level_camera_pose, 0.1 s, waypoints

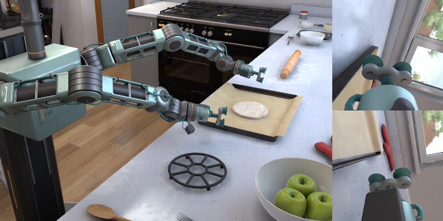R 201 587 1117, 99 13 -5, 13 -99 -2, 40. L 436 592 1527, 87 15 -47, 13 -99 -7, 40. Camera 668, 0 45 89, 100 1 0
R550647529599513495513401498040 L609648632587515453513401493040

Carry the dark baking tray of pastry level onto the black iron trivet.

R550649530599513498513401500040 L609650631587515452513401493040
